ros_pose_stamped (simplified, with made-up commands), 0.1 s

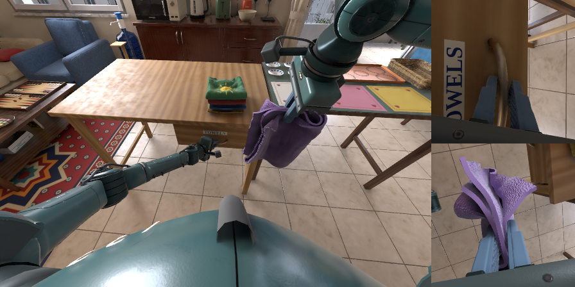R 417 -133 1043, 27 5 -96, 96 2 27, 11. L 647 56 668, 78 -40 -48, -43 20 -88, 16. Base. Head 5 48. Camera 108 7 1270, 67 6 -74, 9 -100 0
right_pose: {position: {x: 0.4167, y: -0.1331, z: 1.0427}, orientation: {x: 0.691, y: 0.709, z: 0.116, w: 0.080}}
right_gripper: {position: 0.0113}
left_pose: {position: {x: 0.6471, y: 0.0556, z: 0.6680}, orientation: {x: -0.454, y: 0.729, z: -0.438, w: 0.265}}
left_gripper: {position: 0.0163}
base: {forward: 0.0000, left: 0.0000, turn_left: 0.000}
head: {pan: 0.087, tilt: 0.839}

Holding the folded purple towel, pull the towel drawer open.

right_pose: {position: {x: 0.4164, y: -0.1332, z: 1.0430}, orientation: {x: 0.691, y: 0.709, z: 0.116, w: 0.080}}
right_gripper: {position: 0.0061}
left_pose: {position: {x: 0.6426, y: 0.0562, z: 0.6691}, orientation: {x: -0.449, y: 0.734, z: -0.434, w: 0.267}}
left_gripper: {position: 0.0002}
base: {forward: 0.0001, left: 0.0000, turn_left: 0.000}
head: {pan: 0.085, tilt: 0.838}
